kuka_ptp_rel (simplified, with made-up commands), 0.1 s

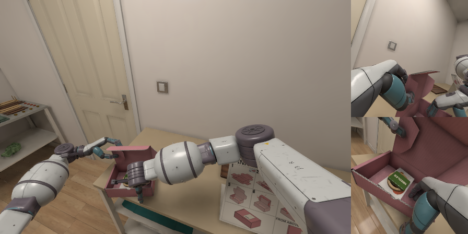R joints 87 18 -107 101 41 -75 102, 600 100 831, -16 3 -99, 98 -9 -16, 83, tips 21 6 154, 30 110 154, 6 110 154. L joints 51 33 -25 57 125 -79 -43, 743 229 971, -30 -82 -48, -70 53 -47, 14, tips 24 -46 148, 30 -80 152, 6 -80 151. Torso joints 541. Base. Camera 150 -13 1543, 85 -11 -52, -13 -99 0

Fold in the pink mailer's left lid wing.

R: GRIP(86.9)
L: PTP_REL {A1 1.55, A2 0.36, A3 -0.20, A4 -3.46, A5 0.24, A6 -2.23, A7 -0.70}
L: GRIP(0.2)
L: SET_thumb({thumb_x -0.9, thumb_y 2.6, thumb_z 1.4})
L: SET_middle({middle_x 0.0, middle_y 2.1, middle_z 0.3})
